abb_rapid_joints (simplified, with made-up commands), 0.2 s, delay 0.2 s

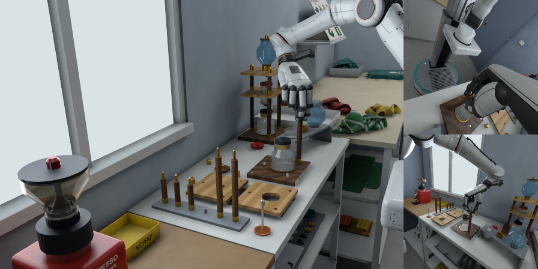R joints 30 37 73 -35 131 152, 518 -234 209, 0 0 -100, -63 78 0, 7, tips 22 52 176, 34 81 178, 9 78 177, -15 61 79, -31 59 72. Torso joints 531. Base. Camera 121 1099 593, 50 -81 -31, -86 -51 -5
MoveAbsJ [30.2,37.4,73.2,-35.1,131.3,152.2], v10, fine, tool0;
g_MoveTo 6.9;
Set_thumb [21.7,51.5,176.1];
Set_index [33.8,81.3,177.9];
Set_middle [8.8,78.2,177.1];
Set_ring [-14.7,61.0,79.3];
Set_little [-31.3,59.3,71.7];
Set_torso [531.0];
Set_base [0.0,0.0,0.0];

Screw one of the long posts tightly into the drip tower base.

MoveAbsJ [30.1,37.5,72.9,-35.6,131.8,151.6], v10, fine, tool0;
g_MoveTo 10.3;
Set_thumb [21.6,49.0,176.3];
Set_index [33.3,83.6,178.3];
Set_middle [8.8,79.2,177.0];
Set_ring [-15.0,61.3,78.8];
Set_little [-30.7,59.3,71.7];
